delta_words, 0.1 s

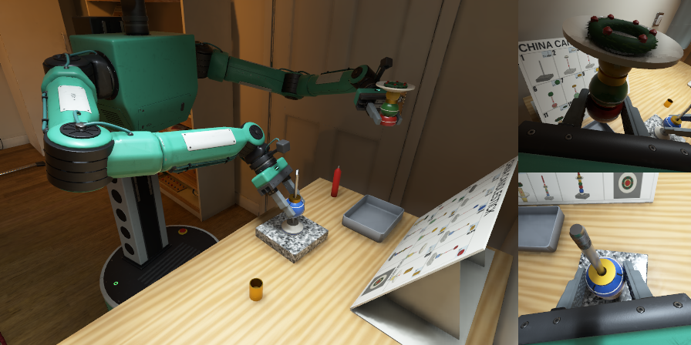R 100 437 630, 60 72 -35, -50 -1 -87, 52. L 347 247 766, 6 30 -95, -100 -1 -6, 45. Base. Camera 541, 1 48 88, 100 -2 0

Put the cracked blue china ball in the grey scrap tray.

R up 42 away 1 tipaway 0 close 10 L up 1 tipaway 0 close 10 B500500500
